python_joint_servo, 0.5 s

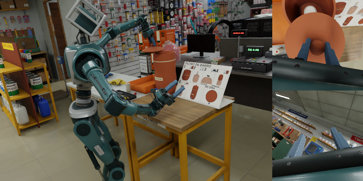R joints 32 59 -72 103 97 85 69, 501 -339 280, 76 -18 62, -64 -38 67, 66. L joints 124 50 -101 89 -84 91 48, 539 296 438, 35 5 -93, 18 -98 2, 35. Torso joints 456. Base. Camera 112 -1410 643, 14 94 -31, 98 -18 -11
right.servo_j([0.560, 1.036, -1.253, 1.797, 1.689, 1.480, 1.197])
right.gripper.move(0.066)
left.servo_j([2.159, 0.870, -1.768, 1.545, -1.463, 1.583, 0.836])
left.gripper.move(0.035)
torso.move(0.456)
base.move(0.000, 0.000, 0.000)

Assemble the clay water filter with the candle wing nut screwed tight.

right.servo_j([0.559, 1.037, -1.253, 1.797, 1.688, 1.482, 1.198])
left.servo_j([2.095, 0.803, -1.776, 1.226, -1.503, 1.554, 0.645])
left.gripper.move(0.000)
